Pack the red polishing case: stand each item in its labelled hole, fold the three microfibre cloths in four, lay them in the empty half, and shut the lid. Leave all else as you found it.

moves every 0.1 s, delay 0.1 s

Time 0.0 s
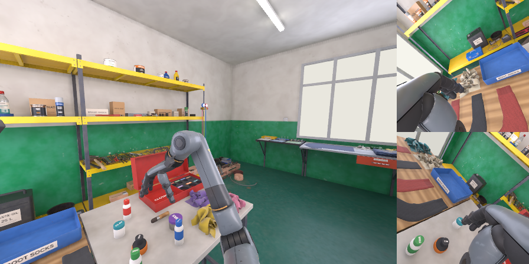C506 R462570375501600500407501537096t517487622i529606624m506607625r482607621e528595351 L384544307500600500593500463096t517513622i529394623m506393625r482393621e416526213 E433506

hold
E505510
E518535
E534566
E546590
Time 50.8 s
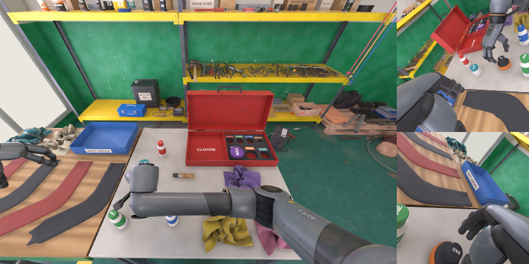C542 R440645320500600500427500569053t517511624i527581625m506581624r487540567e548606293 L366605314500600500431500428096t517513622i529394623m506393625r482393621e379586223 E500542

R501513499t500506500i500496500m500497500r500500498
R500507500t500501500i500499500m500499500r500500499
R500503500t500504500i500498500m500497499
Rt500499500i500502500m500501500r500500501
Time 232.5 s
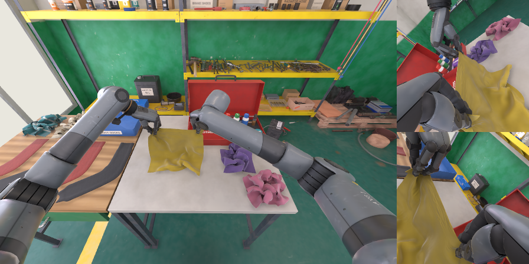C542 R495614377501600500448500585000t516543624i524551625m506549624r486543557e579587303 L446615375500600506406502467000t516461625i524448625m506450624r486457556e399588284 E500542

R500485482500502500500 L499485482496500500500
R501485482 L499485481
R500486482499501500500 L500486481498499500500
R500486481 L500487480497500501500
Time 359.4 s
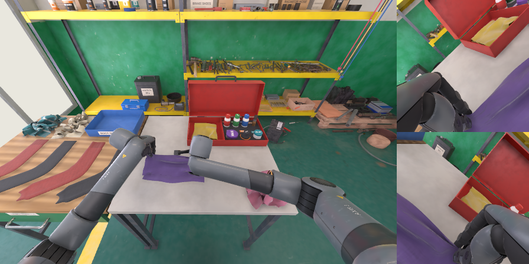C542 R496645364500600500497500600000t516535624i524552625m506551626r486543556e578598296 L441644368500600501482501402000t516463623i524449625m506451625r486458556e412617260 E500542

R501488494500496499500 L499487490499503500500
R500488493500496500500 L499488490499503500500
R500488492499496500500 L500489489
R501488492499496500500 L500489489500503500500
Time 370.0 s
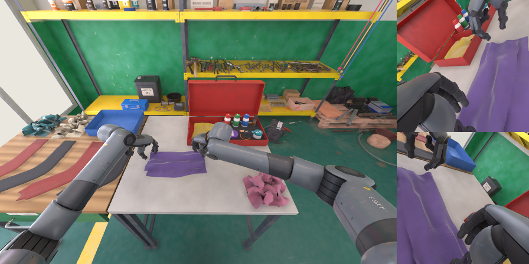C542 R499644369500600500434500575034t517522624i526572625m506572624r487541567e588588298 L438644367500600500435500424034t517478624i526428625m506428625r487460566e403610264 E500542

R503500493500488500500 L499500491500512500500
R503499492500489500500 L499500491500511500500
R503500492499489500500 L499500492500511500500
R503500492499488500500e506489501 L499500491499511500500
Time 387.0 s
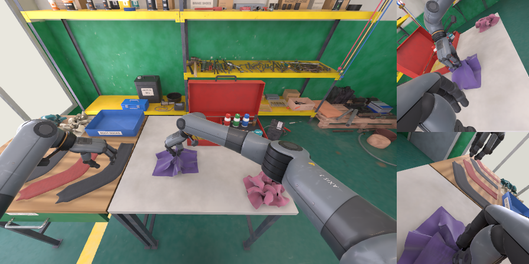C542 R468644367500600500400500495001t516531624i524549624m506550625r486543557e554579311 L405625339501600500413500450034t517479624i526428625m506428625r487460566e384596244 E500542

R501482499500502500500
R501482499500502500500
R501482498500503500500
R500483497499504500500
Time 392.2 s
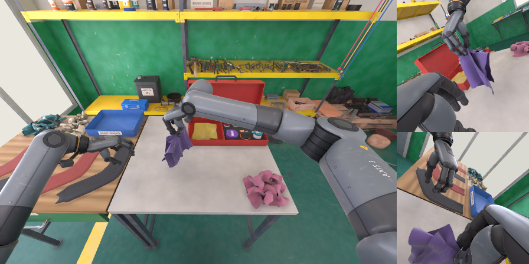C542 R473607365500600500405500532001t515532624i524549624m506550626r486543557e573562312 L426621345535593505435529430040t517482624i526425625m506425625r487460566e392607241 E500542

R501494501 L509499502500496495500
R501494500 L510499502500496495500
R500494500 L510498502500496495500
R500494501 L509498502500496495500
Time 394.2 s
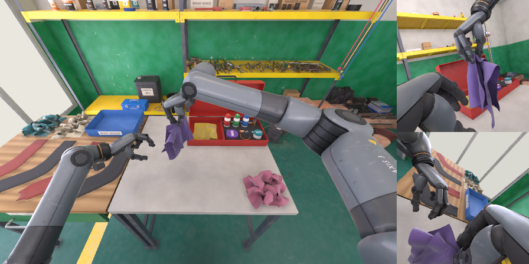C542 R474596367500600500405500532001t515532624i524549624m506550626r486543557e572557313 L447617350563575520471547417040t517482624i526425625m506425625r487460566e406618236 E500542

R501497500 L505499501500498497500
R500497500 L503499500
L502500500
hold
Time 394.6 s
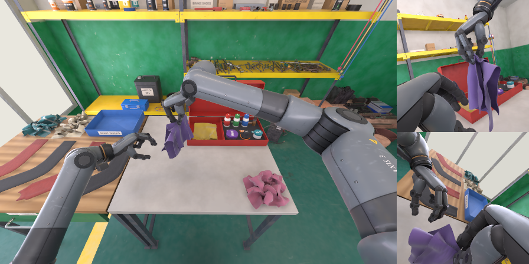C542 R474595367500600500405500532001t515532624i524549624m506550626r486543557e572556313 L449617351564573521474548416040t517482624i526425625m506425625r487460566e407619236 E500542

hold
hold
hold
hold
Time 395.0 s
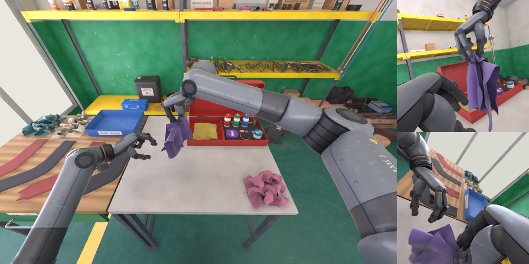C542 R474595367500600500405500532001t515532624i524549624m506550626r486543557e572556313 L449617351564573521474548416040t517482624i526425625m506425625r487460566e407619236 E500542

hold
hold
hold
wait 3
L500500500500499500500
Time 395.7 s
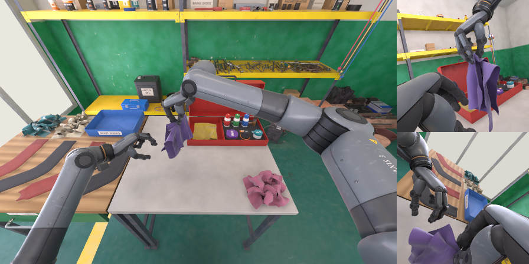C542 R474595367500600500405500532001t515532624i524549624m506550626r486543557e572556313 L449617351564574522474548416040t517482624i526425625m506425625r487460566e407619236 E500542

L500500500500499499500
R501499500500501500500 L501499500499500499500
R501498500500502501500 L501499501498499498500
R501497500500503501500 L501500501498498497500
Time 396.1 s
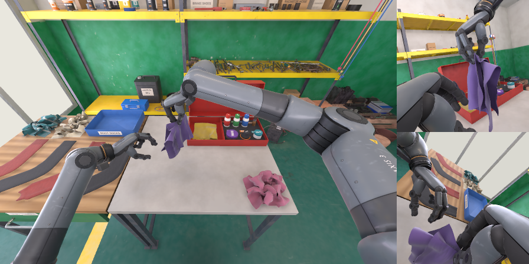C542 R474594367500600500406500533001t515532624i524549624m506550626r486543557e573556313 L449617351566573521476547415040t517482624i526425625m506425625r487460566e407619236 E500542

R501497499500504500500 L501500501497498496500
R501496499500504500500 L501499501497498495500
R502496499500504500500 L501498502497498495500
R502496499500504500500 L501499502496498495500
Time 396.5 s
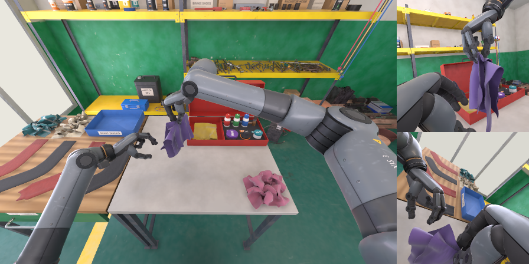C542 R475593367500600500408500539001t515532624i524549624m506550626r486543557e574556313 L450617352570569520482545412040t517482624i526425625m506425625r487460566e409620236 E500542

R501496499500504500500 L502499502496497495500
R501496500500504500500 L502499501497497495500
R501496499499504500500 L502499501497498496500
R501497499499504500500e502493500 L501499501497498496500
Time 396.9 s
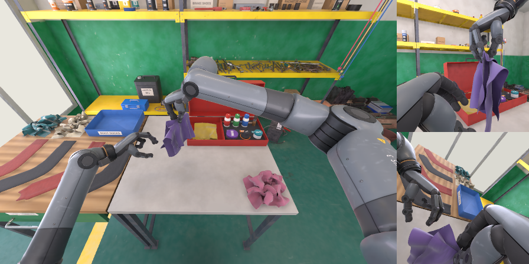C542 R475591367500600499411500545001t514532624i524548624m506550626r486543557e575555312 L451616353575564519489540409040t517482624i526425625m506425625r487460566e410621236 E500542

R501497499500504500500e502494500 L501500502497498495500
R502496499500504500500 L501500502497498495500
R502495500500504500500 L502499501496497495500
R502496500500504500500 L502499501496497495500
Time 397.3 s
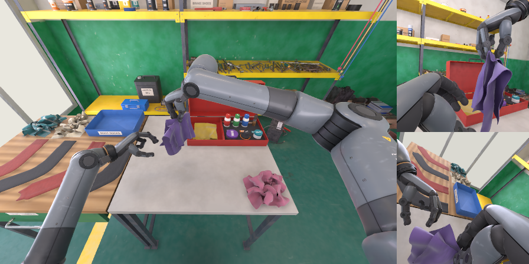C542 R476589366500600499413500550001t514532624i524548624m506550626r486543557e576553312 L451616353578559519495537407040t517482624i526425625m506425625r487460566e412622236 E500542

R501496499500505500500 L502499501497498495500
R501496499500505500500 L501499502497498496500
R501496499500504500500 L501499502496498496500
R501497499500504500500 L502500501496498495500
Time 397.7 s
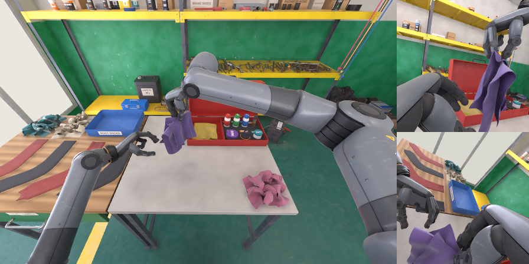C542 R476588366500600499417500556001t514532624i524548624m506550626r486543557e577552312 L452615354582555518500532405040t517482624i526425625m506425625r487460566e413623236 E500542

R501496499500504500500 L502500501497497495500
R502496499500504500500 L501499501497497495500
R502496499500504500500 L501499501497498495500
R501497500500504500500 L501499502497498496500
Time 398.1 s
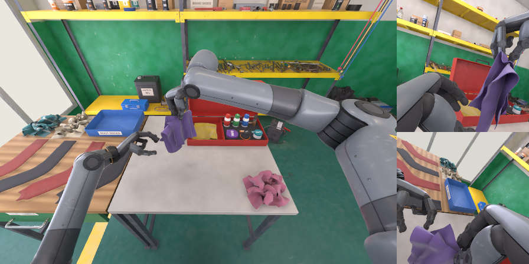C542 R477586366499600499421500561001t514532624i524548624m506550626r486543557e577551312 L453615355586548519507526404040t517482624i526425625m506425625r487460566e415623236 E500542

R501497500500504500500 L502499502497498496500
R501496499500504500500 L502499501496498495500
R501496499500504500500 L502500501496497495500
R501496499500504500500 L501499501497497495500
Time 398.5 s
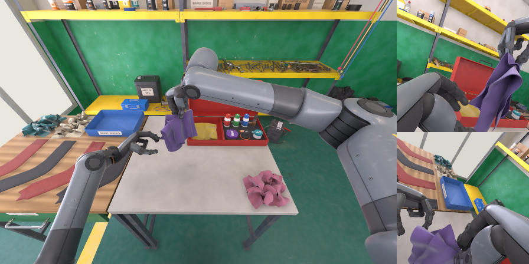C542 R477585366499600499425500566001t514532624i524548624m506550626r486543557e578550312 L453615355588543520511521403040t517482624i526425625m506425625r487460566e417624236 E500542

R501496499500504500500 L501499501497498495500
R501496499500504500500 L502500501496498495500
R501496499500504500500 L502500502496498495500
R502496500500504500500 L501499501497498496500
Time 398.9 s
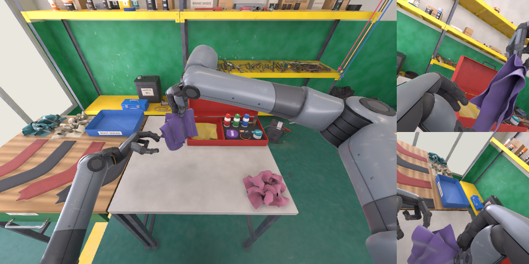C542 R478583365499600499429500571001t514532624i524548624m506550626r486543557e578549311 L454614356591537520516514402040t517482624i526425625m506425625r487460566e419625236 E500542

R502496500500504500500 L501499501497498496500
R501496499500505500500 L502499501497497495500
R501497499500505500500 L502499502497497495500
R502497499500504500500 L502499501496498496500
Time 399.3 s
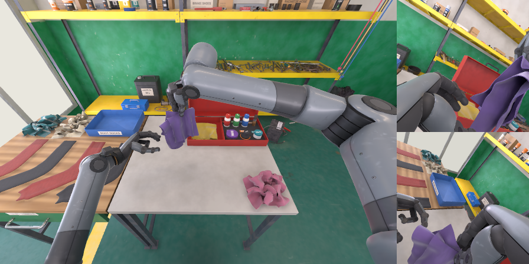C542 R479581365499600500435500576001t513532624i524548624m506550626r486543557e578548311 L455614357592531522521508403040t517482624i526425625m506425625r487460566e421626235 E500542

R502496499500504500500 L502500501496498496500
R501496499500504500500 L502500501497498495500
R501497499500503499500 L501500501497498495500
R501497499500503499500 L501499501497498496500
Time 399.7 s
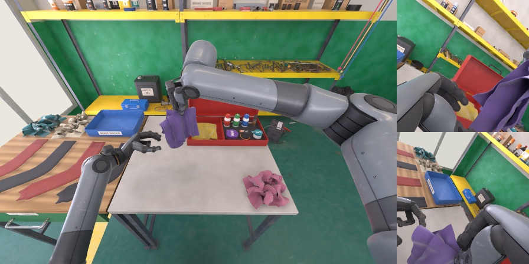C542 R479580365500600500439500579001t513532624i524548624m506550626r486543557e578548311 L456613357594526524524502403040t517482624i526425625m506425625r487460566e423627235 E500542

R500497500500502500500
L501500500499499499500
R500499500500501500500
hold
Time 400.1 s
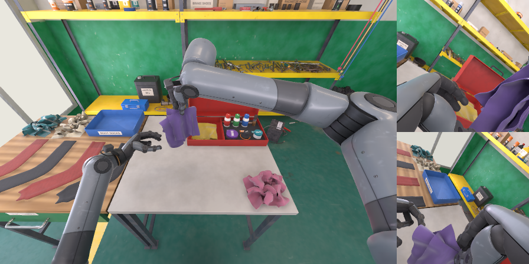C542 R479579365500600500440500580001t513532624i524548624m506550626r486543557e578547311 L456613358594524525525500403040t517482624i526425625m506425625r487460566e424627235 E500542

hold
hold
hold
hold
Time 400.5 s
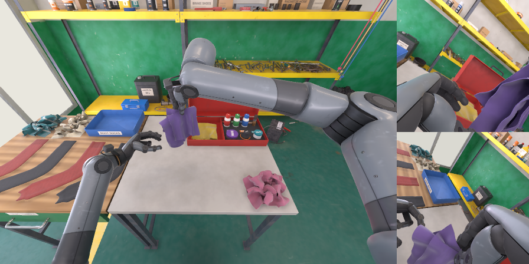C542 R479579365500600500440500580001t513532624i524548624m506550626r486543557e578547311 L456613358594524525525500403040t517482624i526425625m506425625r487460566e424627235 E500542

hold
hold
hold
hold
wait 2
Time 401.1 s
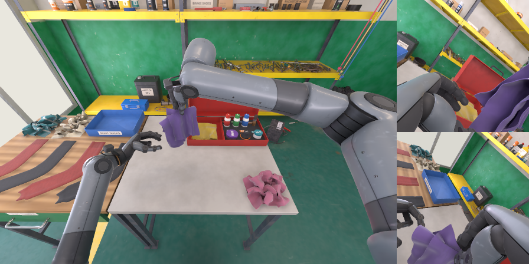C542 R479579365500600500440500580001t513532624i524548624m506550626r486543557e578547311 L456613358594525525525500403040t517482624i526425625m506425625r487460566e424627235 E500542

hold
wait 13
L501500501t500496500i500504500m500503500
L502501501t500494500i499506500m500505500
L504502501m500505500
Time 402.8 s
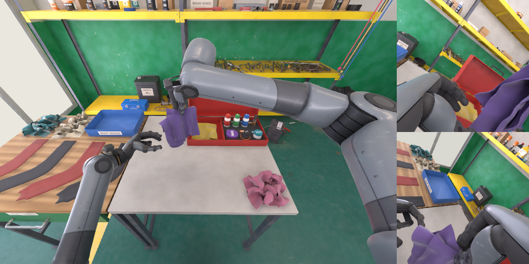C542 R479579365500600500440500580001t513532624i524548624m506550626r486543557e578547311 L457614358594525525525500403032t517477624i526430625m506429625r487460566e424627235 E500542

L505502502t500492499i500504499m500504499e506501502
L506503502t500499500i500501500m500502500
L507503502
L507503503i500499500
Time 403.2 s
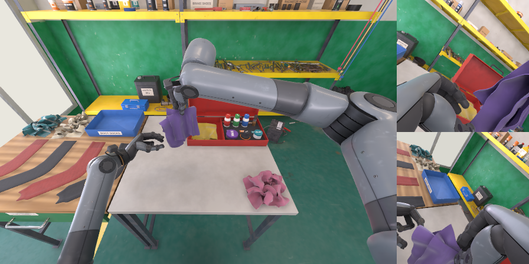C542 R479579365500600500440500580001t513532624i524548624m506550626r486543557e578547311 L459615359594525524525500403027t517475623i525431625m506431625r487460566e426627236 E500542

L507504503
L508504503
L508503502
L508502502
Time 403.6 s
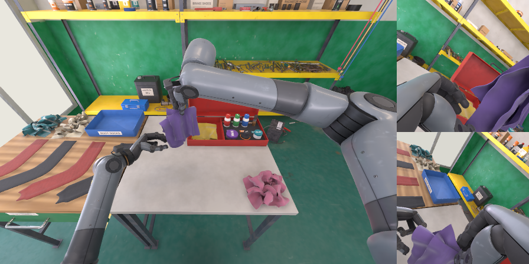C542 R479579365500600500440500580001t513532624i524548624m506550626r486543557e578547311 L463617360594525524525500403028t517476624i526431625m506431625r487460566e428628237 E500542

L508502502
L509502502
L508502502
L507502501
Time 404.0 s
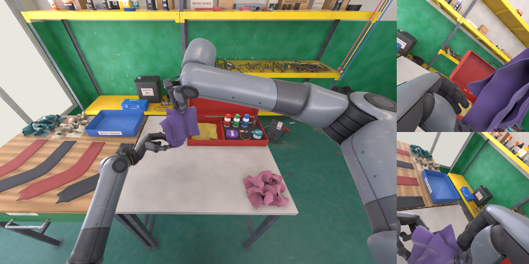C542 R479579365500600500440500580001t513532624i524548624m506550626r486543557e578547311 L466618361594525524525500403028t517476624i526431625m506431625r487460566e430628238 E500542

L507501501500501499500
L505501501
Le495499500
L501500500
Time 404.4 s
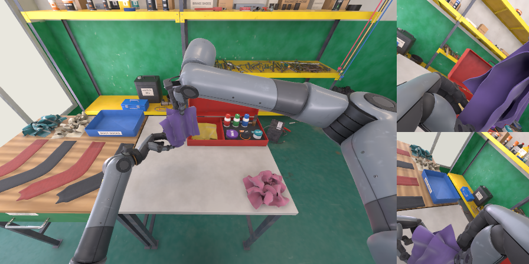C542 R479579365500600500440500580001t513532624i524548624m506550626r486543557e578547311 L468618362594524524524500403028t517476624i526431625m506431625r487460566e429628238 E500542

hold
hold
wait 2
L501500500
L502499501
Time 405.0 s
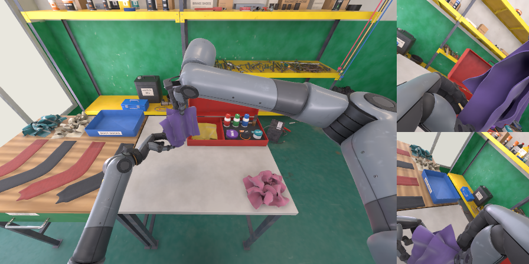C542 R479579365500600500440500580001t513532624i524548624m506550626r486543557e578547311 L468618362594524524524500403028t517476624i526431625m506431625r487460566e429628238 E500542

L503498502
hold
L502499501
hold
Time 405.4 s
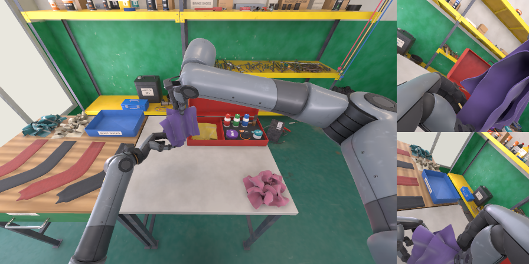C542 R479579365500600500440500580001t513532624i524548624m506550626r486543557e578547311 L469618362594524524524500403028t517476624i526431625m506431625r487460566e430628239 E500542

L500500500
hold
Lt500497500i500502500m500503500
Lt500495500i500504500m500505500
Lt500495500i500504500m500505500
Lt500496500i500505500m500505500
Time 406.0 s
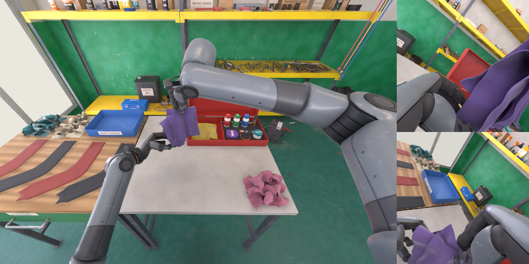C542 R479579365500600500440500580001t513532624i524548624m506550626r486543557e578547311 L469618363594524524524500403020t517471624i525434625m506436625r487460566e430628239 E500542

Lt500496500i500505500m500505500
Lt500496500i500505500m500505500
Lt500496500i500505500m500506500
Lt500496500i500505500m500506500
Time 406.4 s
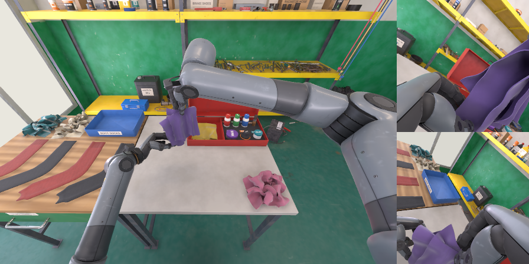C542 R479579365500600500440500580001t513532624i524548624m506550626r486543557e578547311 L469618363594524524524500403011t517467624i525440625m506441625r487460566e430628239 E500542

Lt500496500i500505500m500506500
Lt500496500i500505500m500506500
Lt500495500i499505500m500506500
Lt500495500i499506500m500505500
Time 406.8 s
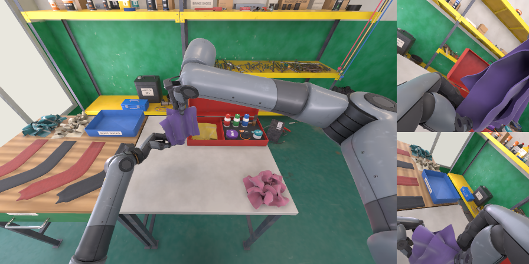C542 R479579365500600500440500580001t513532624i524548624m506550626r486543557e578547311 L469618363594524524524500403000t517462624i524446625m506449625r487460566e430628239 E500542

Lt500495500i499506499m500504499
Lt500493500
Lt501484495i499509497m500508496r500500499
Lt504470487i499517493m500514491r500500497
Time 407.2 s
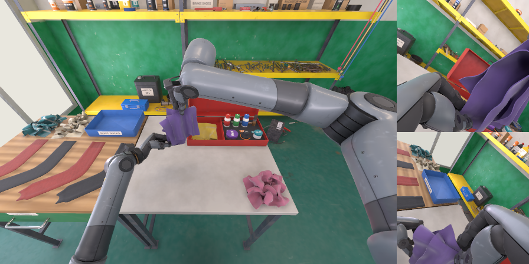C542 R479579365500600500440500580001t513532624i524548624m506550626r486543557e578547311 L469618363594524524524500403000t517462625i524447626m506450626r487460566e430628239 E500542

Lt506460478i498523489m500520487
Lt506461479m500518488r500500497
Lr500500497
Lr500500497
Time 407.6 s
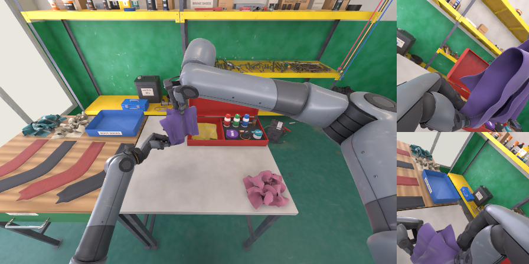C542 R479579365500600500440500580001t513532624i524548624m506550626r486543557e578547311 L469618363594524524524500403000t515459624i524449625m506453624r487459563e430628239 E500542

Lr500500497
Lr500500497
hold
Lr500499498
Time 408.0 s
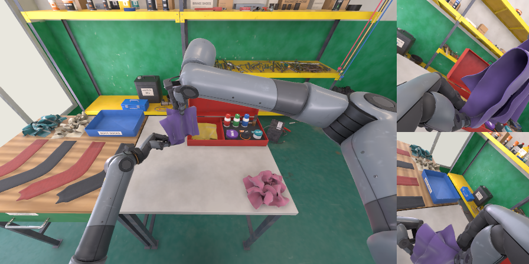C542 R479579365500600500440500580001t513532624i524548624m506550626r486543557e578547311 L469618363594524524524500403000t515459624i524449625m506453624r487459559e430628239 E500542

hold
Lr500499499
Lr500499499
Lr500499499
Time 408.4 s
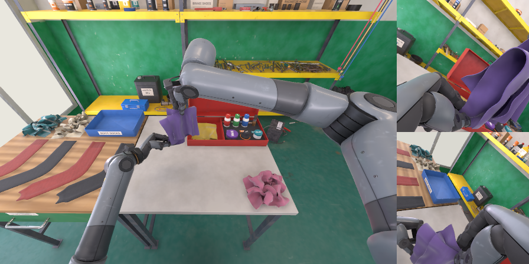C542 R479579365500600500440500580001t513532624i524548624m506550626r486543557e578547311 L469618363594524524524500403000t515459624i524449625m506453624r487458557e430628239 E500542

hold
hold
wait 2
L499498499500500501500
R501500499 L498497499501500502500
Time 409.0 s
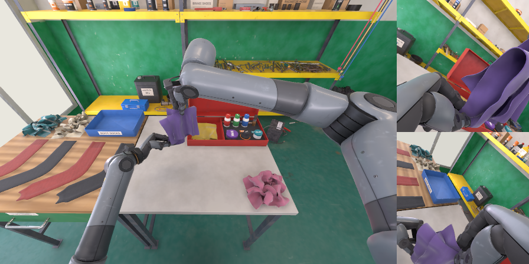C542 R479579365500600500440500580001t513532624i524548624m506550626r486543557e578547311 L469617362594524524524500403000t515459624i524449625m506453624r486457557e430628239 E500542

L497494500501501504500
R502500500 L496491500500502505500
L495489499500502506500
R502500500 L494488499500502507500
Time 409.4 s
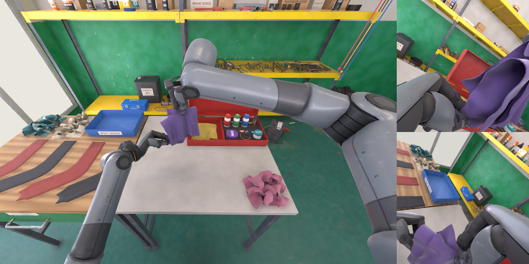C542 R480580365500600500440500580001t513532624i524548624m506550626r486543557e578547311 L467614362593531522522502402000t516459624i524449625m506453624r486457557e426627241 E500542

R502500500 L494487499500502508500
R503500500 L494487499500502508500
L494487499501503508500
R502499500 L494487499501503508500
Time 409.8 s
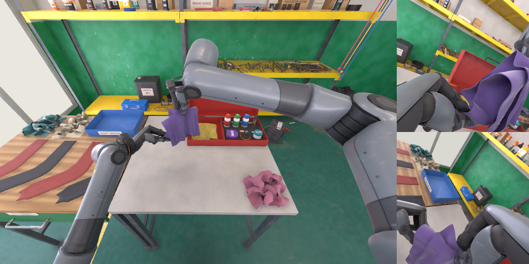C542 R481580365500600500440500580001t513532624i524548624m506550626r486543557e579547311 L464608362588543518517505402000t516458624i524449625m506453624r486457557e421625245 E500542

R502499500 L494487498500502507500
R503500500 L495487498500502507500
R503500500 L495487499500503508500
R503500500 L494488499500503508500
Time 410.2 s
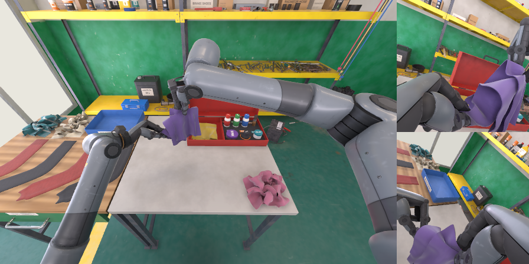C542 R482580365500600500440500580001t513532624i524548624m506550626r486543557e580547311 L461603361583553515513506401000t516458624i524448625m506453624r486457557e416622249 E500542

R502500500 L494487499501502507500
R502500500 L495487499501502507500
R502500499 L496487499500503508500m500516490
R503500499 L496488499500503508500
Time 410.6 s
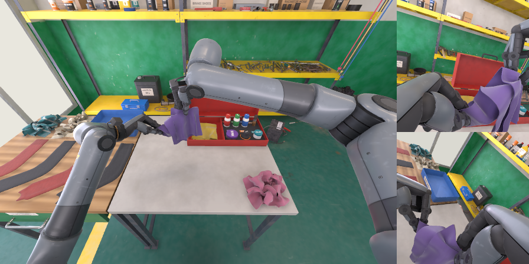C542 R483580365500600500440500580001t513532624i524548624m506550626r486543557e581548310 L459598360578561512509508401000t516458624i524448625m506453624r486457557e411619254 E500542

L497488500500502508500
R502499500 L498488499500502507500t506465481
R502499500 L499488499501503507500
R503500500 L499488500501503508500
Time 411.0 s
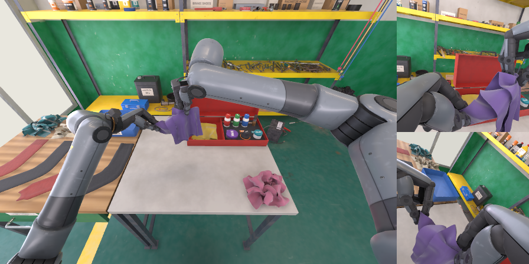C542 R484579365500600500440500580001t513532624i524548624m506550626r486543557e582548310 L458593360571570510505509401000t516457624i524448625m506453624r486457557e407615258 E500542

R503500500 L499489499500503508500
L499489499500503507500
R502500500 L499488500500503507500
R503500500 L499488500500502508500
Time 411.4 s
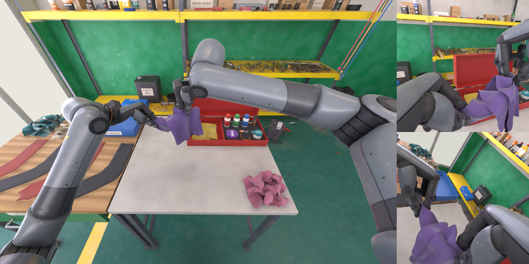C542 R485580365500600500440500580001t513532624i524548624m506550626r486543557e582548310 L457588360562578506499509400000t516457624i524448625m506453624r486457557e403610264 E500542

R503499500 L499488499500502508500
R502499500 L500488499500503508500
R502500500 L500489499500503507500
R502500500 L499489499501502507500
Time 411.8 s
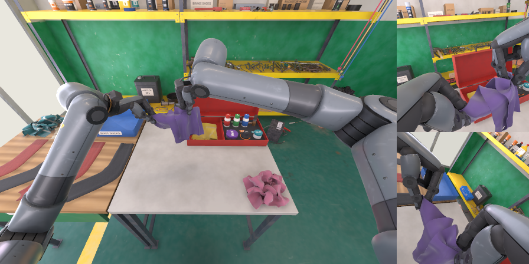C542 R486580365500600500440500580001t513532624i524548624m506550626r486543557e583548309 L457584359554584504494509401000t516457623i524448625m506453624r486457557e400604269 E500542

R502500499 L498489500501502508500
R503500499 L499488500500503508500
R503500500 L499488499500503508500
R502500500 L499489499500502507500
